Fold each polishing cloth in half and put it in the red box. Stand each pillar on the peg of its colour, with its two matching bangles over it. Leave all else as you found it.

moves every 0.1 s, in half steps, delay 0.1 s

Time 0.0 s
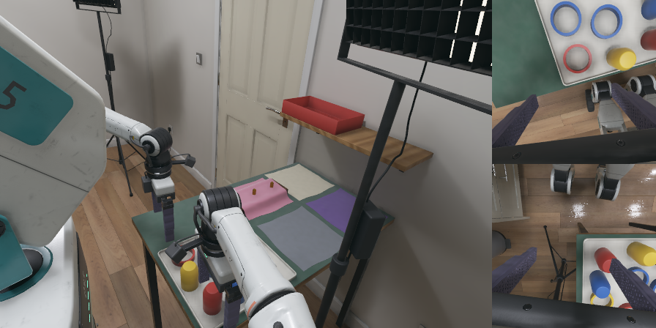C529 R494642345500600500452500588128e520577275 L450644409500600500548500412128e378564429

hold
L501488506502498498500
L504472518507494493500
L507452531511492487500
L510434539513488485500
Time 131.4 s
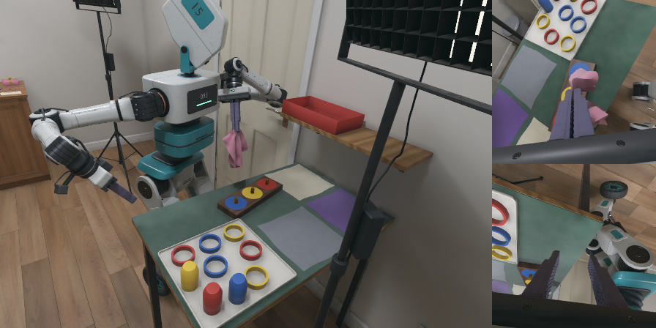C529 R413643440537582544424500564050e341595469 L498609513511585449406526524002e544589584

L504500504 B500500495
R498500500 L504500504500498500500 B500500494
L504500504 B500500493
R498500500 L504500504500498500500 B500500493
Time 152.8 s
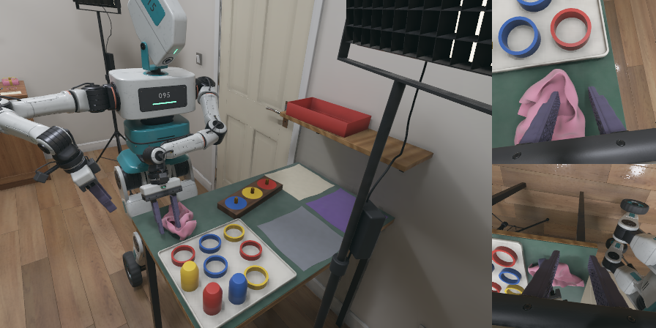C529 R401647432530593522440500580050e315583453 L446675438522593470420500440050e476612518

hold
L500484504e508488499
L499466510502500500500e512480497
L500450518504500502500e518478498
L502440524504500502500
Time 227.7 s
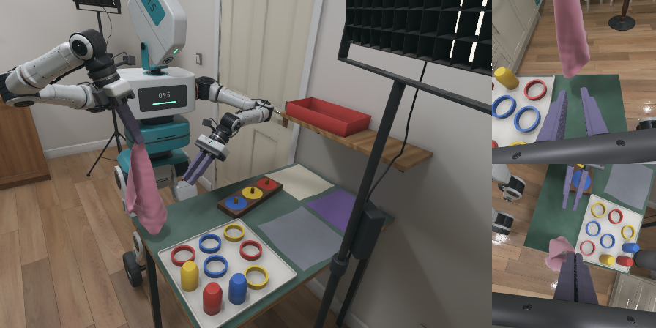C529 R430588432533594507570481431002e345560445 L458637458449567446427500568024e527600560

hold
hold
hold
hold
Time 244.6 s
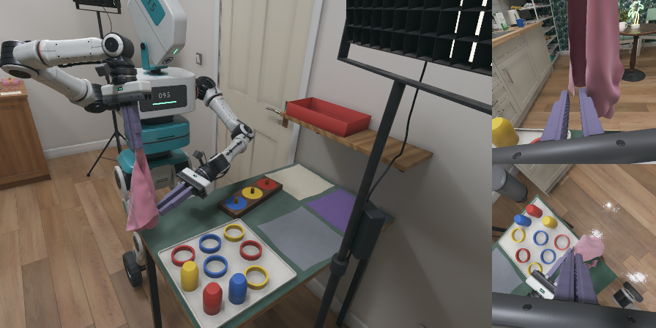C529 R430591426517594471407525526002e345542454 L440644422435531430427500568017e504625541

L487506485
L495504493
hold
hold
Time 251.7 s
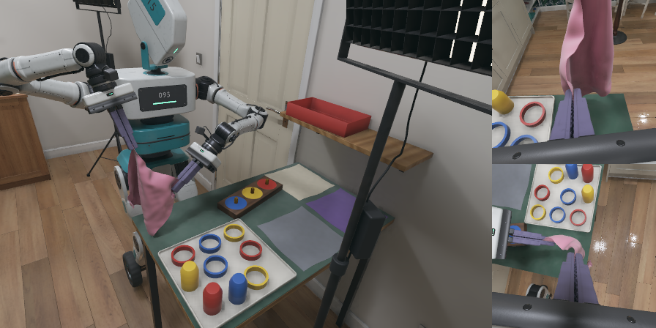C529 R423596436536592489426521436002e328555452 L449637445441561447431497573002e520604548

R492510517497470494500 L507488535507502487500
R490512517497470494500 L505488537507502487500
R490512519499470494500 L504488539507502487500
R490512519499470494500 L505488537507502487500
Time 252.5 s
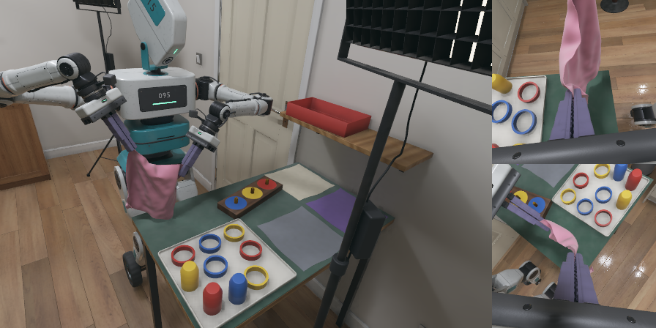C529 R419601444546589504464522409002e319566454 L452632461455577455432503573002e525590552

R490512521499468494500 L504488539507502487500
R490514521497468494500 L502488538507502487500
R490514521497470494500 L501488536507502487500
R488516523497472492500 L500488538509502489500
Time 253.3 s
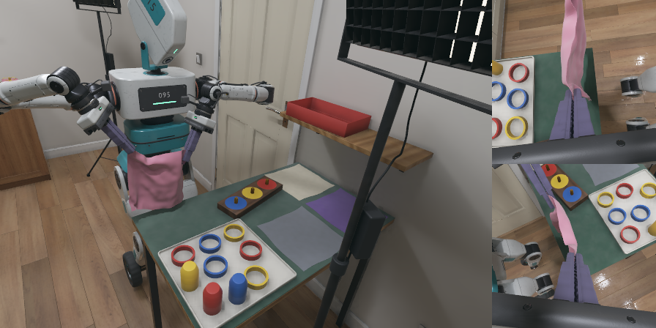C529 R414609455552583521513517402002e309575458 L452625480470589466435507576002e525577555

R487520529495472489500 L498486544509502487500
R487518529495472487500 L496486544509504487500
R487518527495472487500 L496486544509504489500
R487520527495472487500 L496488544509502489500
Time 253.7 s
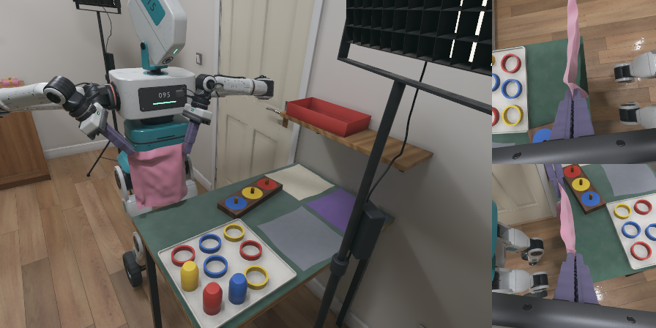C529 R411613461554579529535510407002e305580461 L452622489478593472437508577002e524572555

R487520529495472489500 L496488542509502489500
R485518527495472487500 L496486542509502489500
R487518527495472487500 L498486542509502489500
R490516521495478491500 L499488534507502491500
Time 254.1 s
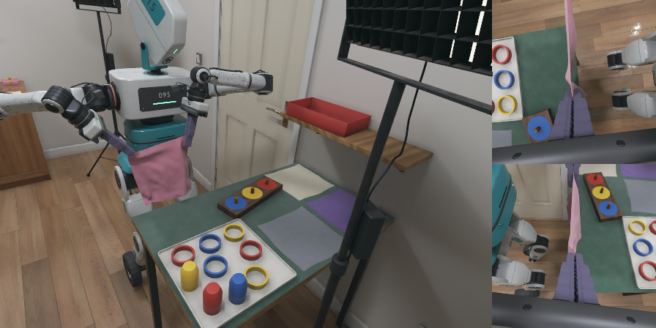C529 R409616467555575537552504415002e303582464 L451620498485596477439509578002e523567554

R493510515496486496500 L498492524505502494500
R495506508498492498500
L500500504502500498500
hold
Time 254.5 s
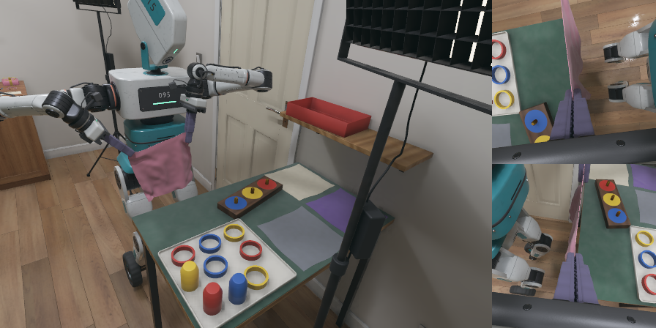C529 R408618470554574540560500420002e301583465 L451618502489597481440509579002e522564553

hold
hold
hold
hold
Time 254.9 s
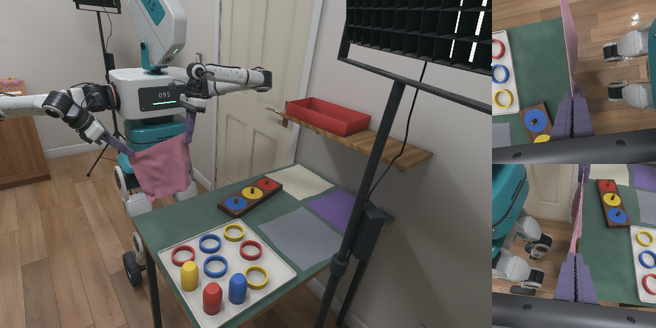C529 R408618470554574540560500420002e301583465 L451618502489598481440509579002e522564553

hold
hold
hold
hold
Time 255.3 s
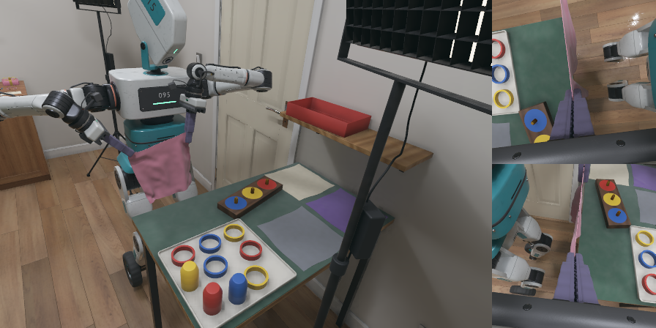C529 R408618470554574540560500420002e301583465 L451618502489598481440509579002e522564553

hold
hold
hold
hold
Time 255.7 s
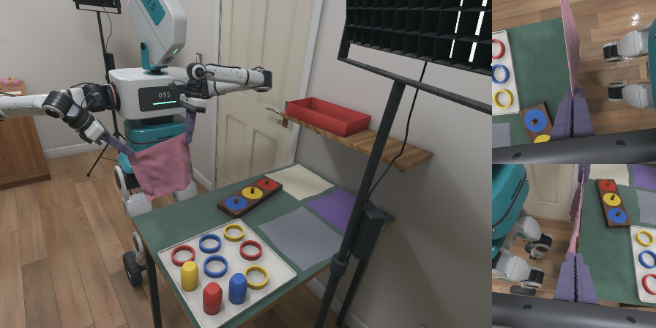C529 R408618470554574540560500420002e301583465 L451618502489598481440509579002e522564553

hold
hold
hold
hold
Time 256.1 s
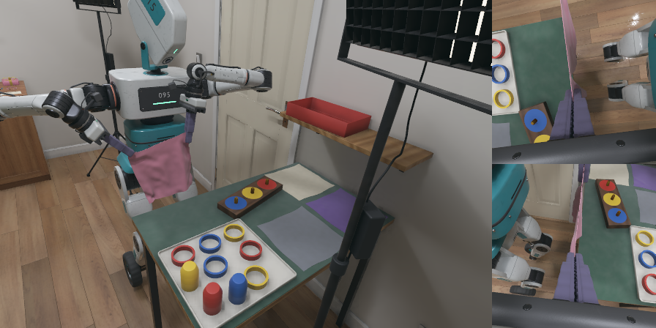C529 R408618470554574540560500420002e301583465 L451618502489598481440509579002e522564553

hold
hold
R500506498e500506500 L502506500e501500506
R500518498e500518500 L502518500e501514506
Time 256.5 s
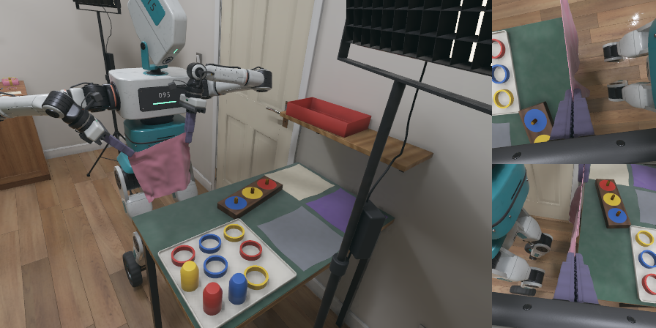C529 R408619470554574540560500420002e301583465 L451618502489598481440509579002e522564553

R500532500e500534502 L500532500e502532502
R498544500e498542502 L500544500e502544500
R498552500e498544502 L500550500e502548500
R500550500e498544502 L500548500e502546502
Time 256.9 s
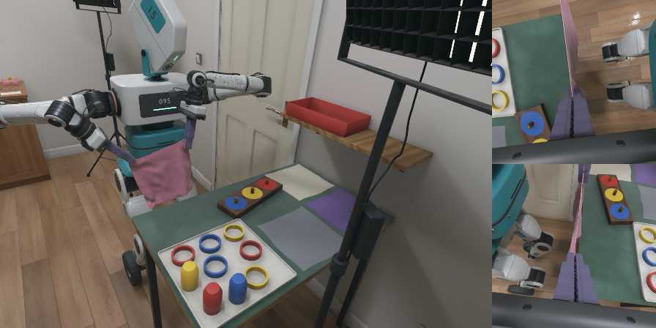C529 R408627469554574540560500420002e301590465 L451627502489598481440509579002e522570554

R500548500e500544502 L502548500e502546502
R500546500e500544500 L502544500e502546502
R500542498e500544500 L500542500e502544502
R498542498e500544500 L500542500e502544502
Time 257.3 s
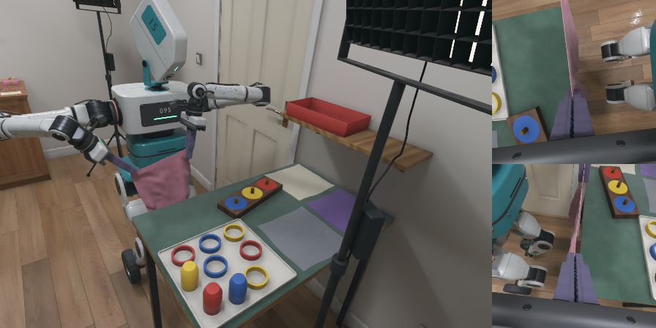C529 R408637470554574540560500420002e301599465 L451637502489598481440509579002e522580554

R498542500e500544500 L500542502e502544502
R500534500e500544500 L500534502e500540502
R500520500e502532498 L500520500e500526502
hold
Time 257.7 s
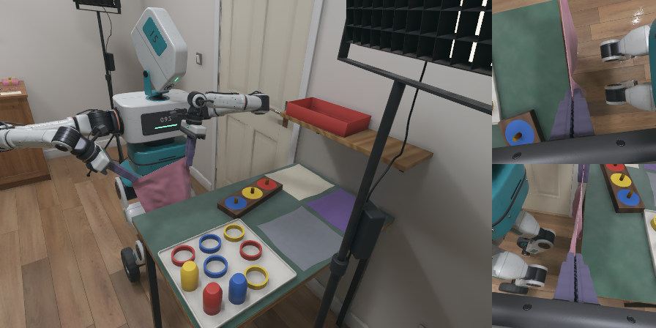C529 R408646470554574540560500420002e301611465 L451646502489598481440509579002e522591554

hold
hold
hold
hold
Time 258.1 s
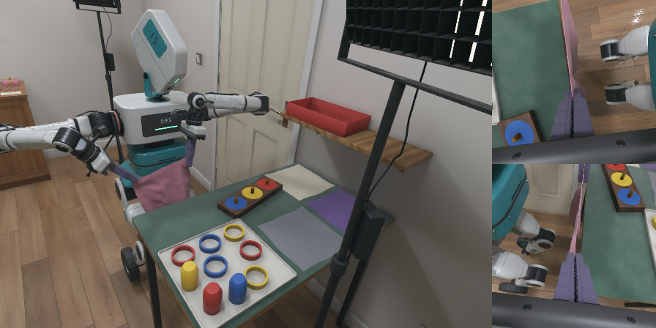C529 R408646470554574540560500420002e301611465 L451646502489598481440509579002e522591554

hold
hold
R503512494500500502500 L504510496502500502500
R505524490502498504500 L507524493506500505500
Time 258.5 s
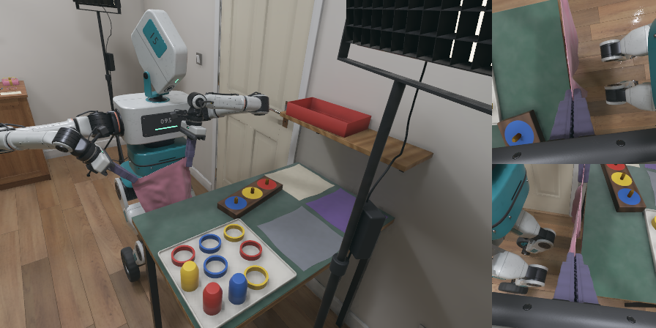C529 R408646469554574540560500420002e301611465 L451646502489598481440508579002e522591554

R509534487503498506500 L509534487510502505500
R512542483503498508500 L512540483512502505500
R512544481501498510500 L514544483511502507500
R512544481501496510500 L514546483511502507500
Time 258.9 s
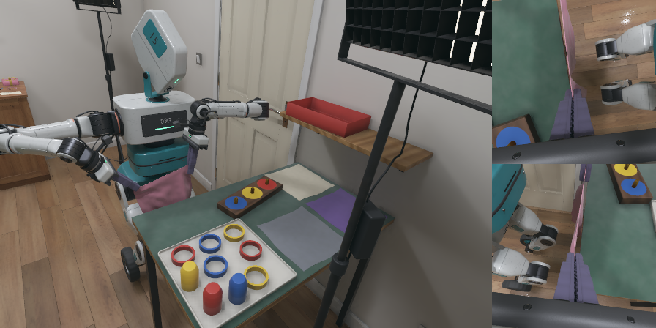C529 R410655466548576544562506421002e306609460 L453655498484598490440498580002e523598552

R512544481501496508500 L512544481511500507500
R514542479503498508500 L512542479511500507500
R516538477503498508500 L516540477510502505500
R519536474503498508500e539488473 L521536474508502505500
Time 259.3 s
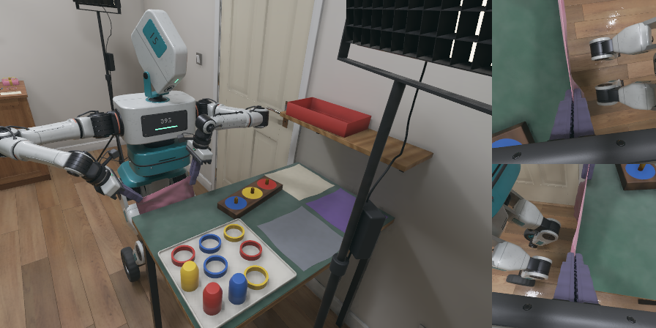C529 R413664461542578547563512423002e314608454 L456665494479598499441488580002e522605549

R523530470503498506500e545488472 L523528470508500505500
R525524466504498504500e545492474 L525524466508500505500
R525522464506498505500 L527522464506500505500
R526520462506498505500 L527520464504500504500
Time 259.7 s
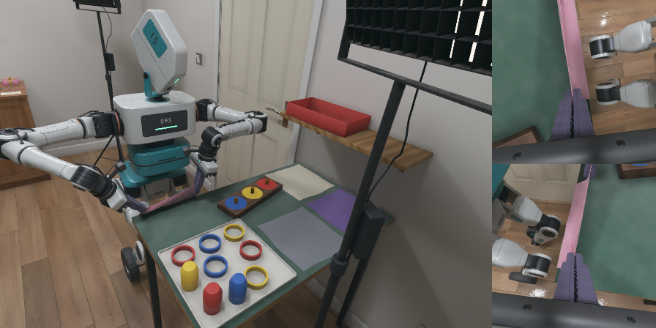C529 R418669455539577550564517425002e321606449 L461670488475597505442481580002e521609546

R527518464504498504500 L527518464504500504500e488508481
R527518464504498504500 L528518462506500505500e488506483
R528516460504498502500 L530514461
R530512461 L530512461502500502500
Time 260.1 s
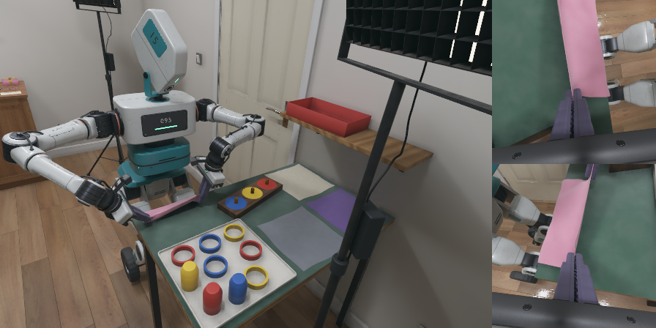C529 R425674446535576555565522427002e336607443 L468674478472595509443476579002e518612541

R530508461500500502500 L530508461
R530506461502500502500 L532504461502500500500
R530506459502500502500 L532504459502500500500
R530506459 L530506459
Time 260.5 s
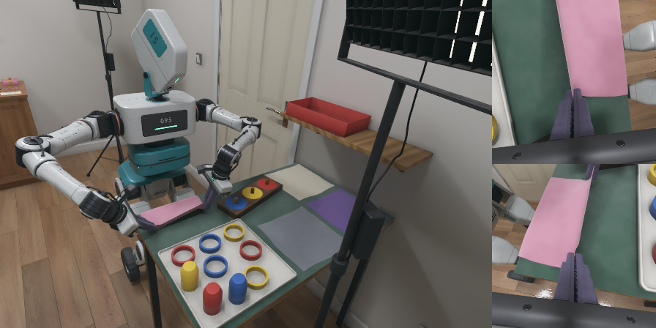C529 R431675438535575556565524428002e344608441 L474675471470595511444474579002e514613537

R530506459500498502500 L530506459500500500500
R530506459502498502500 L530504459502500502500
R530508457502500502500 L532506459
R530510459500500502500 L530506461502500500500
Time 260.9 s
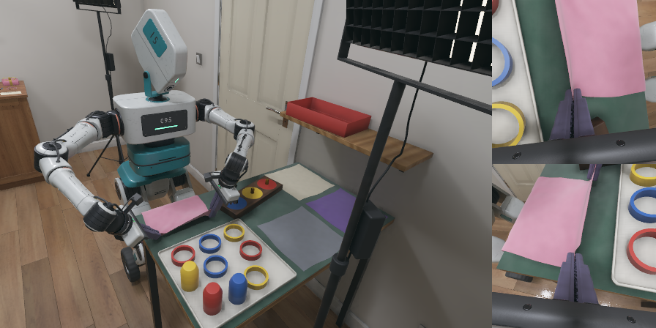C529 R437676430533574558565526429002e358611439 L480677462469594512445471578002e507614530

R523508468 L525504468
R516508477498500502500 L516504477
L509502489
L504500496500500500500
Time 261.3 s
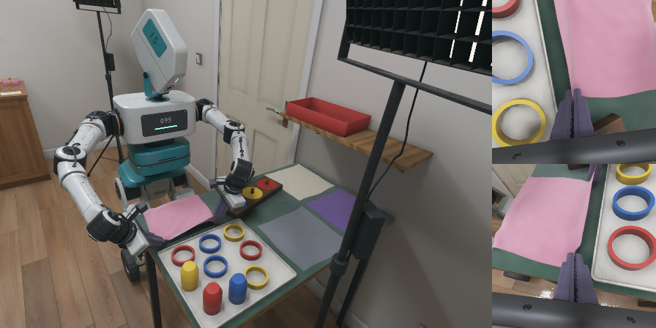C529 R442676424532574559565527429002e371614440 L484677456469594513445471578002e496614522

L502500498
hold
hold
R500500500500500500500
hold
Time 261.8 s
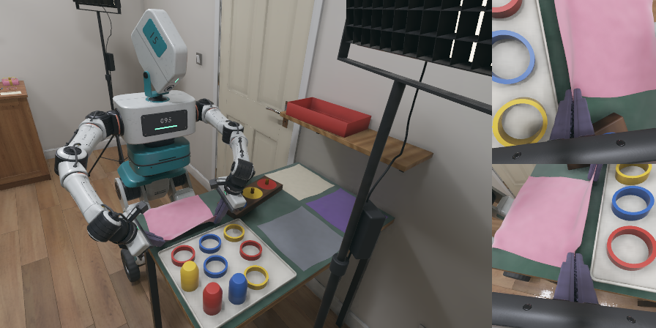C529 R442676424532574559565527429002e372614440 L485677456469594513445471578002e495614521

hold
R500502500
R500502500500500500518 L500500500500500500518
hold
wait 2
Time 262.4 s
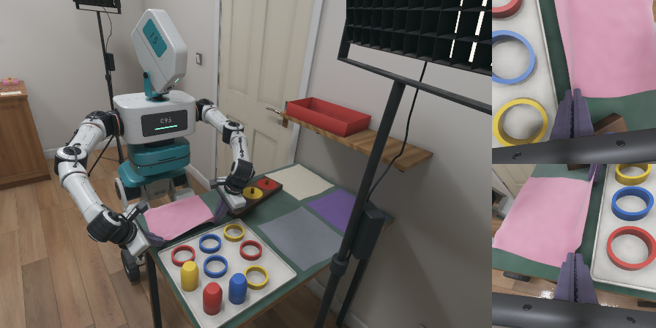C529 R442676424533574559565527429002e372614440 L485677456469594513445471578002e495614521

hold
hold
hold
hold
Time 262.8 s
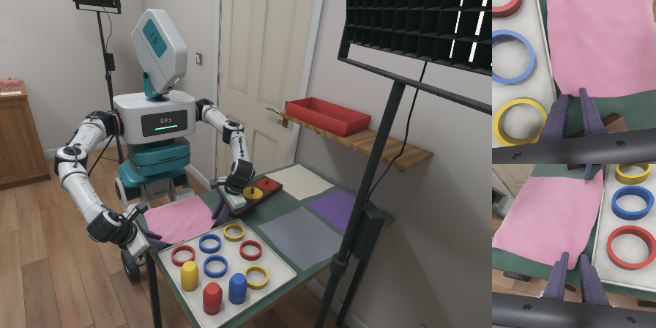C529 R442676424532574559565527429020e372614440 L485677456469594513445471578020e495614521

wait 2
R501498494498500502500 L502494498
R501494488494500501500 L505488494498500498500
R501486484492502501500 L509480493496500498500
R502482482494502501500 L509476491496500498500
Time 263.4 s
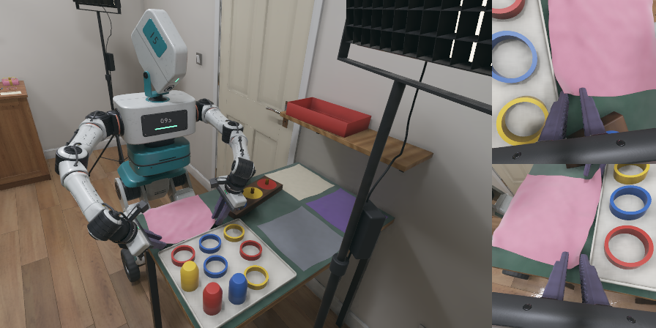C529 R442675422532576557565526429020e372614440 L486676455469594512444472578020e494613521

R501482486496500502500 L509480493
R501488492496500502500 L505488494498500498500
R501494494
hold
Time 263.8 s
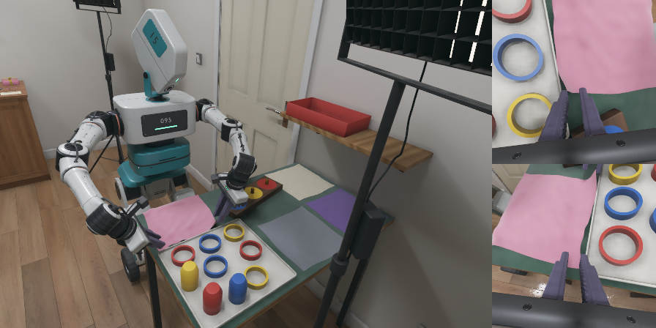C529 R442672419531578554564524427020e373611441 L487672453471595510444474579020e493611520

hold
hold
hold
hold
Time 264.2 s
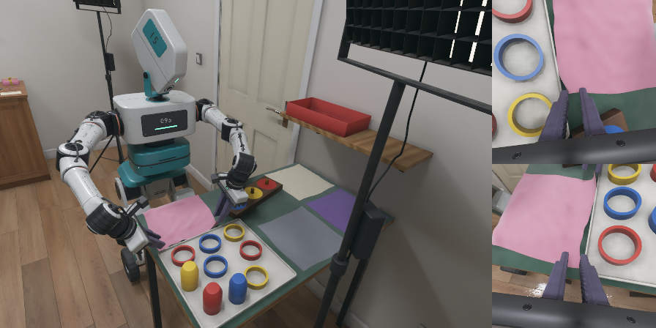C529 R442672419531578553564524427020e373611441 L487672453471595510444475579020e493611521

R500498502500508504538 L500496500498500500538
R498494504499514508500 L498494502
R495490506501522512500 L494492503496498502500
R497490508500528516500 L493490505494498501500
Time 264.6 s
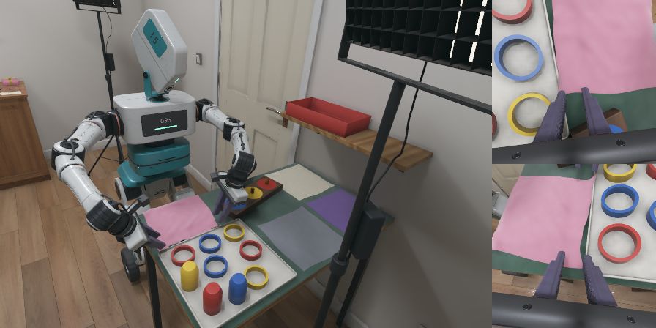C529 R442671420532580551558526423043e371609440 L487671454471595509444475579039e495611522

R497488508499528516500 L493490505492500501500
R495488508499528516500 L491488505492500501500
R493488505500530516500 L491490505494498501500
R495488508500530518500 L493490505494498501500
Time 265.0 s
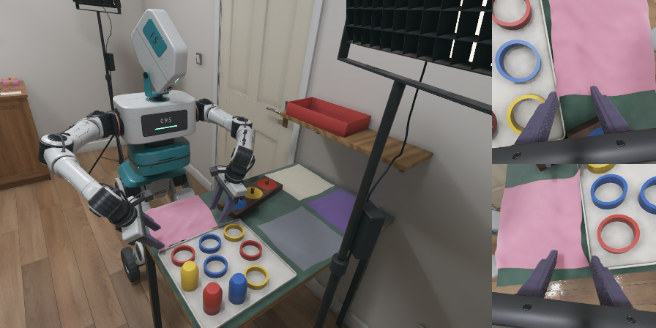C529 R441668422532585543532532411058e361603440 L485669455470595503443480580058e505610528

R495488508500528518500 L493490505492498501500
R495488508500528516500 L493490505492500501500
R495490508500530516500e489470505 L493490505494500501500
R495488508500530516500 L491490507494498501500
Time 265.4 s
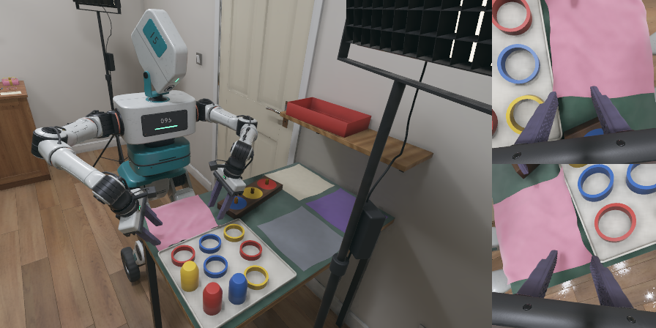C529 R440666423530588537511535407058e359599441 L484667456470595497443484580058e509610532

R495490510500528518500 L491492507494498501500
R495492510498528518500 L493494507494500501500
R495492512498528518500 L491494505494500501500
R495492512500530516500 L491492507494498501500
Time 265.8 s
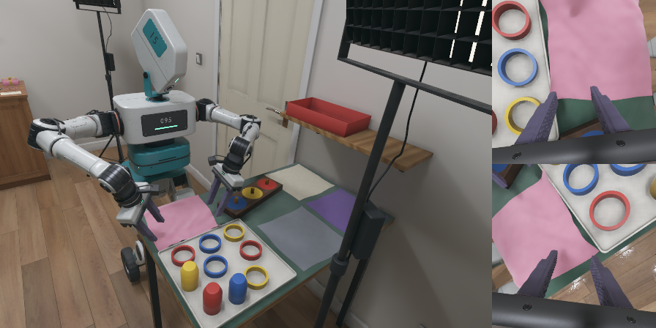C529 R439664425525592530485534407058e358593442 L482665457469595492442488580058e513610536

R497494512499530514500 L491494507494498501500
R497496510497530512500 L491496505494500501500
R495496510497532510500 L491496507494500501500e513496515
R495496510497532510500 L491496507496500504500
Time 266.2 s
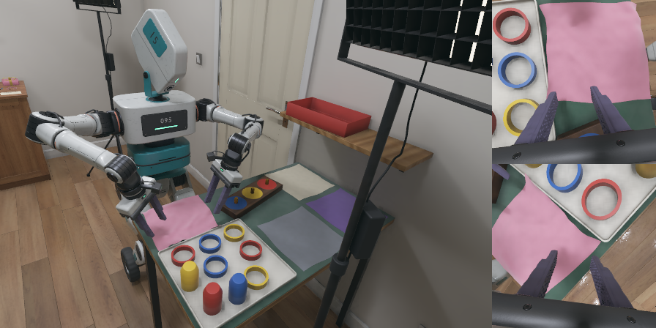C529 R438663428522595523461530413058e357588443 L480664459469594488441491581058e516611540

R497496510497532510500 L491496507496500504500
R499496510497532510500e498486504 L489498507496500504500
R497498512497532512500e500488504 L489500507494498501500
R497500512497532512500 L489500507494498501500
